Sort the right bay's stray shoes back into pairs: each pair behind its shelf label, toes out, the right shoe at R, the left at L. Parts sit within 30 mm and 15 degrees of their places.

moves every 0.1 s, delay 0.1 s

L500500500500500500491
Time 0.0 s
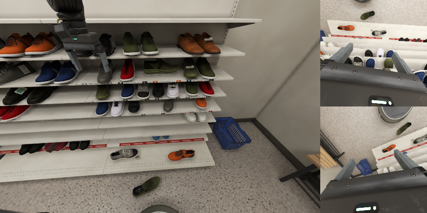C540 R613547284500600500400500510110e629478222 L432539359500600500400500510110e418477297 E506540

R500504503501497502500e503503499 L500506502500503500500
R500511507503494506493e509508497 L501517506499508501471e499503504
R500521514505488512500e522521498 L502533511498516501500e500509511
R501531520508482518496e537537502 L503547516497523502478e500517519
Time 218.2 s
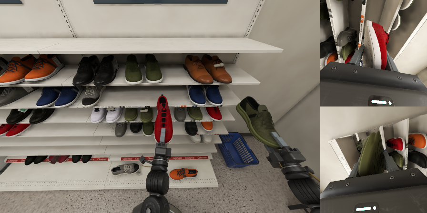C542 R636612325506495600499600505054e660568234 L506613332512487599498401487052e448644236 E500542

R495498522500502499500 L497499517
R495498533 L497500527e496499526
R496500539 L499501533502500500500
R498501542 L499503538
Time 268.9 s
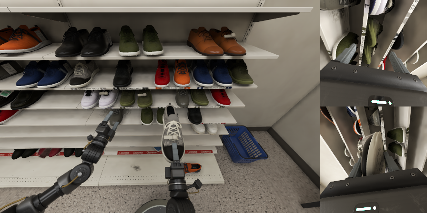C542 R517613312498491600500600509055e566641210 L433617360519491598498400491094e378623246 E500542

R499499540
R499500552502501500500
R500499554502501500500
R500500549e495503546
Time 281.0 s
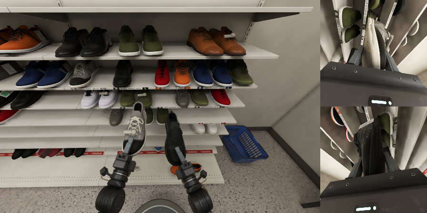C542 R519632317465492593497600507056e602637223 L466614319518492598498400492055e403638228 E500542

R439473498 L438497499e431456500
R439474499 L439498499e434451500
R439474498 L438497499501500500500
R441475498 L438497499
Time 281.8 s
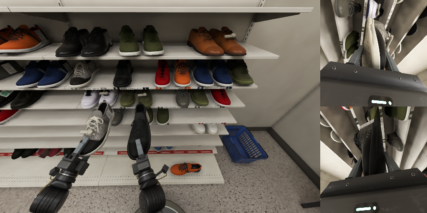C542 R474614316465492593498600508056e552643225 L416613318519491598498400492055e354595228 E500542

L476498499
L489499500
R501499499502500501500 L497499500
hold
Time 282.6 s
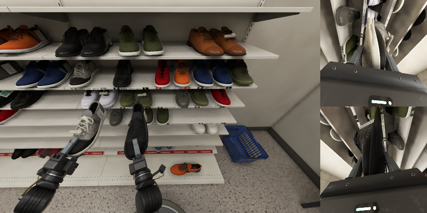C542 R473613316465491593497600508056e548642225 L406612318519491598498400491055e349583229 E500542

R501498500 L501498499
R500493500e501495501 L501494499e500495501
R500487499e501489501 L500488500e500487501
R500481499e501482501 L500481500e500481500
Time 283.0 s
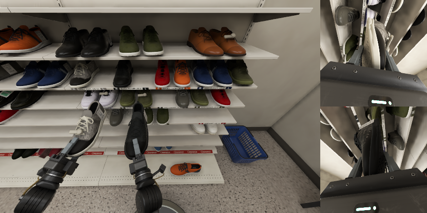C542 R473613316465491593497600508056e548643225 L406612317519491598498400491055e349584229 E500542

R501476499e501479501 L501476499e500478500
R501470500e499477501 L501470499e499474500
R501470500e499477501 L501471500e499474500
R500473500e500478501 L501473500e499476500
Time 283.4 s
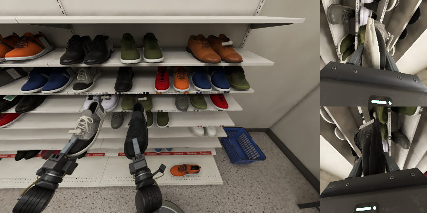C542 R473611316465491593497600508056e548642226 L406611317519491598498400491055e348582229 E500542

R500476499e501478501 L501476500e500478499
R501477499e501478501 L501476500e500478499
R501477499e502478501 L501477499e500479499
R501477500e502478502 L501477499e500478499
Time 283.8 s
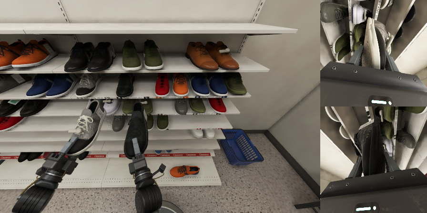C542 R473611316465491593497600508056e548643225 L406611318519491598498400491055e348583229 E500542

R500476500e501478502 L500477500e500478499
R500476500e501478501 L500476500e500478499
R501476499e501478501 L501476500e500478499
R501477499e502478501 L501477499e500479499
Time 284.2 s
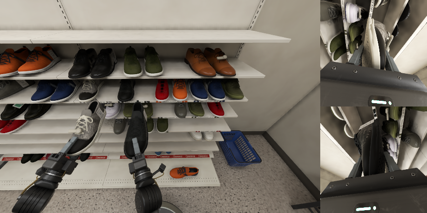C542 R473611316465491593497600508056e548642225 L406611318519491598498400491055e348582229 E500542

R501478499e502478501 L501478499e501479499
R500482500e503478501 L501482499e502482499
R500487499e504484501 L501487500e502487499
Le501496499
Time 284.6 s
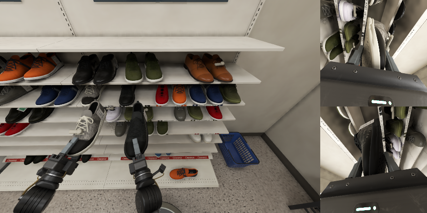C542 R473613316465491593497600508056e548642225 L406613317519491598498400491055e349584229 E500542

hold
R501498500
hold
hold
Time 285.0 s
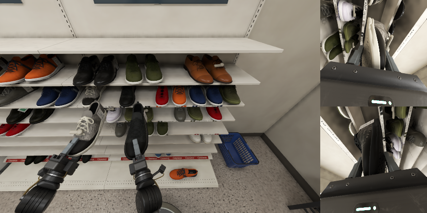C542 R473613316465491593497600508056e549642225 L406613318519491598498400491055e349584229 E500542

hold
Re502501506
Re505502515
Re507503521
R500498507e504502524 L500498506
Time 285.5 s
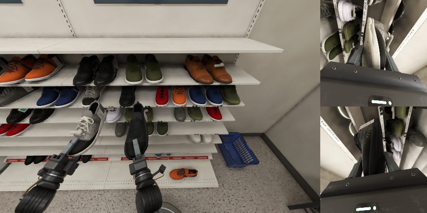C542 R473613316465491593497600508056e550643230 L406613318519491598498400491055e349584229 E500542

R500498518502501500500e499500524 L500498517
R500498533503502500500e495498530 L499498530502500500500
R499499546503503501500e496496548 L499499541
R499499551502503501500e499493562 L499500546502499500500
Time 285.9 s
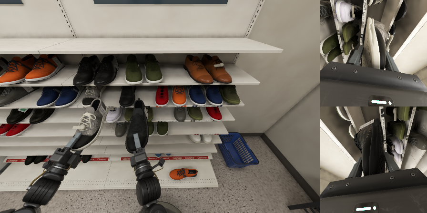C542 R472613328467490594497599510056e549642244 L406613329519490598498400490055e350586234 E500542

R500499549e501490556 L500500545
R501501546e504489546 L500501544
R501503546e504488541 L500503546
R501505549e502488538 L499505550
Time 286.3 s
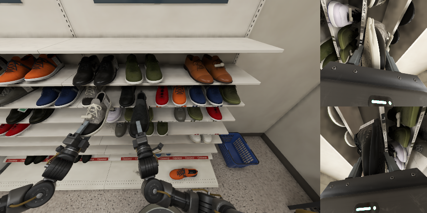C542 R472614345469490594496599510056e549639260 L406614345518490598498401490055e352591239 E500542

R500506554e499486535 L499505555
R500505558e496484534 L499504557
R500502560e495480538 L500501559
R500500556e494478537 L500499555
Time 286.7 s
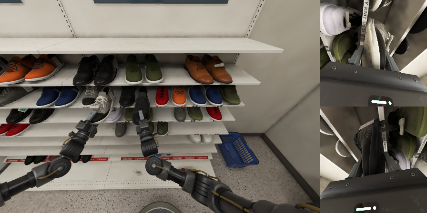C542 R471616369469489594496599510056e549633275 L405616368518490598498401490055e358599251 E500542

R500499550e491478532 L500497549
R500499542 L500498540
R500499531 L500499530
R501500518500500500540 L500499518500500500540
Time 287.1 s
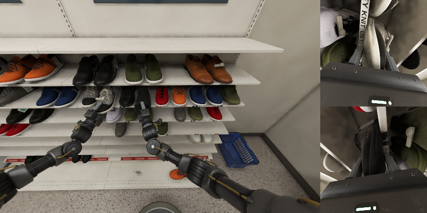C542 R471616390469489594496599510056e545623289 L405617389518490598498401490055e367604266 E500542

R501500506500500500540 L500499507500500500540
R501500500500501500540 L500499501501500501540
R500500499500501499540 L501501499501500500540
L500500500500500500530
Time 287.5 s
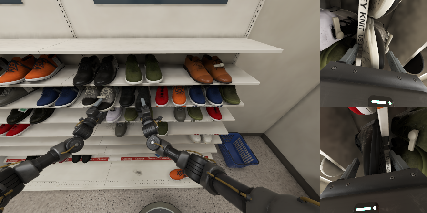C542 R471616392469489595496599510091e543622291 L404616391519490598499401490087e367604269 E500542

hold
hold
L501500499
R501500505499498500500 L501500505
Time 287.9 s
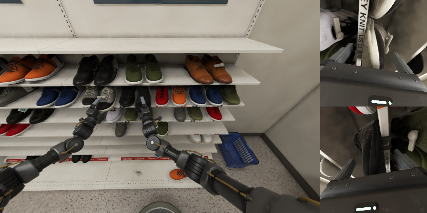C542 R471616392469490595497599510110e543622291 L404616391519490598499401490110e367604269 E500542

R500500516498497499500 L500499516498500500500
R500499528496495499500 L500499527496500501500
R500499534495494498500 L500499533494500501500
R501499534494494498500 L500499533494500501500
